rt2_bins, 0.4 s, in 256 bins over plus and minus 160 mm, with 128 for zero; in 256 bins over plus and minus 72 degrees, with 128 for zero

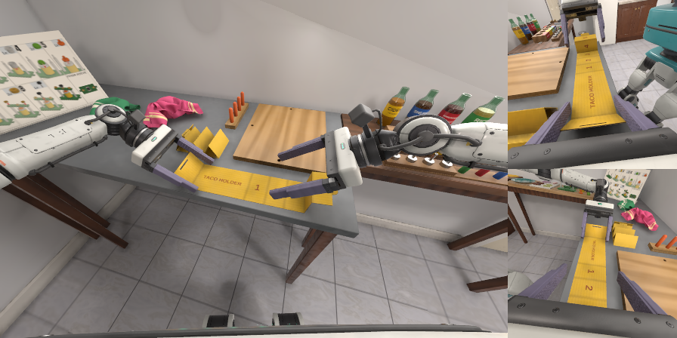R 426 -73 80, 21 78 -59, 97 -26 0, 117. L 486 148 17, -21 -79 -57, -97 26 0, 101. Base. Head -1 47. Camera 149 -2 398, 68 -1 -74, -2 -100 0

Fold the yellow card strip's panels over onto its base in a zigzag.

0 116 85 93 137 126 128 22 128 128 127 128 128 128 63 128 128 128 128 128
